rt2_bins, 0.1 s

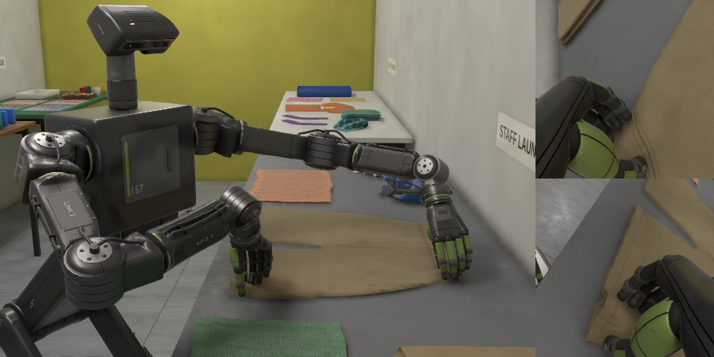R 311 37 15, 0 1 -100, -45 89 1, 41, tips 15 18 124, 21 74 125, 4 73 125, -12 72 122, -28 76 109. L 621 346 17, 14 7 -99, -54 84 -2, 41, tips 16 -18 124, 21 -76 126, 4 -72 125, -12 -72 122, -28 -75 109. Base. Camera 1064 -928 539, -56 79 -24, 81 58 -1

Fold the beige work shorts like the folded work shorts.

0 127 129 128 128 128 128 166 128 127 128 128 127 128 128 127 128 128 127 128 128 127 128 127 129 128 128 128 128 168 128 127 128 128 129 128 128 129 128 128 129 128 128 129 128 128 128 128
